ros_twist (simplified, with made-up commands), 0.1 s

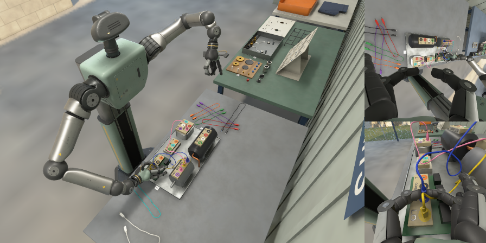R 341 -153 53, 2 94 -34, 100 -1 2, 4, tips 0 -14 129, 23 77 146, 0 8 131, -23 77 145. L 423 329 415, 23 -52 -83, -7 -85 51, 22, tips 0 21 129, 23 -103 129, 0 -19 130, -23 -100 132. Base. Camera 905 -640 1247, -38 54 -75, 84 55 -4

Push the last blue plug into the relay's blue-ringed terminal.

right_twist: {linear: {x: 0.000, y: 0.000, z: 0.000}, angular: {x: 0.00, y: 0.00, z: 0.00}}
right_gripper: {position: 0.000}
right_thumb: {thumb_x: 0.000, thumb_y: 0.010, thumb_z: -0.015}
right_index: {index_x: 0.000, index_y: 0.000, index_z: 0.000}
right_middle: {middle_x: 0.000, middle_y: -0.016, middle_z: -0.019}
right_ring: {ring_x: 0.000, ring_y: 0.000, ring_z: 0.000}
left_twist: {linear: {x: 0.000, y: 0.000, z: 0.000}, angular: {x: 0.00, y: 0.00, z: 0.00}}
left_gripper: {position: 0.022}
left_thumb: {thumb_x: 0.000, thumb_y: 0.000, thumb_z: 0.000}
left_index: {index_x: 0.000, index_y: 0.000, index_z: 0.000}
left_middle: {middle_x: 0.000, middle_y: 0.000, middle_z: 0.000}
left_ring: {ring_x: 0.000, ring_y: 0.000, ring_z: 0.000}
cmd_vel: {linear: {x: 0.000, y: 0.000}, angular: {z: 0.00}}
